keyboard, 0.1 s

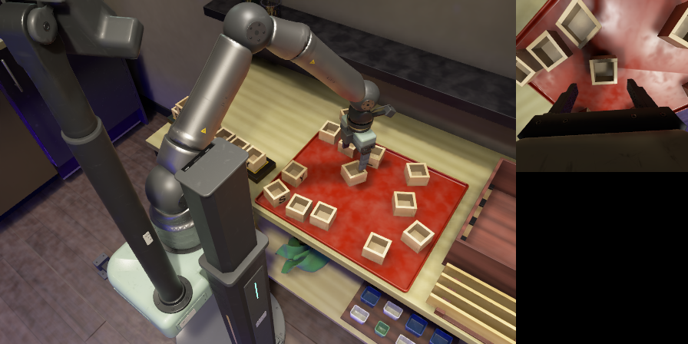R 218 907 813, 0 100 1, 37 1 -93, 84. Base. Camera 1795, -5 76 64, 100 7 0

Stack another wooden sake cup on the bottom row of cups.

> d1
